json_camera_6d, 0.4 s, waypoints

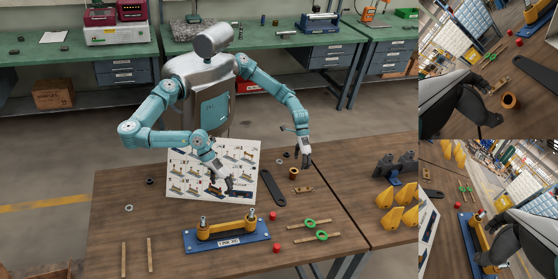R 46 189 1243, -1 79 61, 74 42 -52, 57, tips 15 11 124, 24 83 126, 7 83 125. L 447 111 1505, -2 78 62, -27 -60 75, 60, tips 15 -9 124, 24 -85 126, 6 -85 125. Base. Camera 1118, 2 -79 -62
{"right": {"position": [0.046, 0.189, 1.243], "rotation": [0.669, -0.450, 0.592, 0.743, 0.417, -0.523], "gripper": 0.057, "thumb": [0.015, 0.011, 0.124], "index": [0.024, 0.083, 0.126], "middle": [0.007, 0.083, 0.125]}, "left": {"position": [0.447, 0.111, 1.505], "rotation": [-0.963, 0.155, -0.221, -0.269, -0.605, 0.749], "gripper": 0.060, "thumb": [0.015, -0.009, 0.124], "index": [0.024, -0.085, 0.126], "middle": [0.006, -0.085, 0.125]}, "base": [0.000, 0.000, 0.000]}

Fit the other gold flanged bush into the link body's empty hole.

{"right": {"position": [0.048, 0.185, 1.247], "rotation": [0.686, -0.440, 0.579, 0.727, 0.429, -0.536], "gripper": 0.057, "thumb": [0.015, 0.010, 0.124], "index": [0.024, 0.083, 0.126], "middle": [0.007, 0.083, 0.126]}, "left": {"position": [0.425, 0.151, 1.522], "rotation": [-0.967, 0.146, -0.207, -0.253, -0.597, 0.761], "gripper": 0.060, "thumb": [0.015, -0.009, 0.124], "index": [0.024, -0.085, 0.126], "middle": [0.006, -0.085, 0.125]}, "base": [0.000, 0.000, 0.000]}
